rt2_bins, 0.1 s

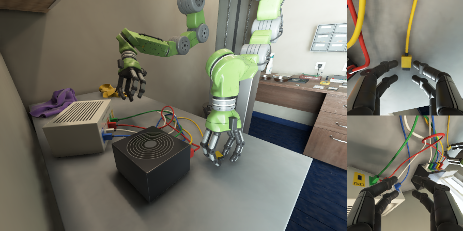R 567 -72 145, 34 52 -78, -31 85 43, 30, tips 18 -23 147, 18 23 146, -18 23 146, -18 -23 147. L 498 293 17, 6 12 -99, -91 41 0, 30, tips 18 24 146, 18 -23 146, -18 -24 147, -18 23 146. Base. Camera 858 468 325, -63 -66 -41, -72 69 -2

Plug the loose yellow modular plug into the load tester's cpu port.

0 128 128 128 128 128 128 204 128 131 127 128 124 127 128 124 127 128 132 127 128 128 128 128 128 128 209 128 126 128 128 130 128 128 130 128 128 126 128 128 128 128
